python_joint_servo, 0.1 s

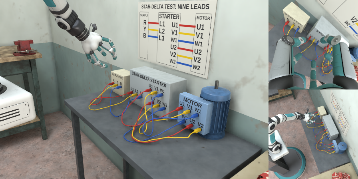R joints -21 12 126 97 -22 35, 615 119 268, 68 -13 -72, -39 -90 -21, 78, tips 0 -47 147, 44 -15 147, 27 38 147, -27 38 147, -44 -14 147. Torso joints 718. Base. Camera -56 -674 493, 69 63 -35, 68 -74 0
arm.servo_j([-0.372, 0.204, 2.202, 1.685, -0.378, 0.608])
arm.gripper.move(0.078)
arm.move_thumb(0.000, -0.047, 0.147)
arm.move_index(0.044, -0.015, 0.147)
arm.move_middle(0.027, 0.038, 0.147)
arm.move_ring(-0.027, 0.038, 0.147)
arm.move_little(-0.044, -0.014, 0.147)
torso.move(0.718)
base.move(0.000, 0.000, 0.000)

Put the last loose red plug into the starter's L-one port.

finish()
